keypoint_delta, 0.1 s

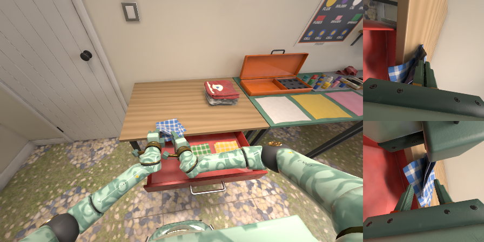R -42 542 369, -39 33 86, -4 -94 34, 47. L -127 513 386, -5 34 94, -4 -94 33, 3. Base. Head -8 48. Camera 1346, 0 74 67, 100 0 0

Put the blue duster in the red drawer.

R498497507502501501502501501 L500500500500504498500496502 B500500500
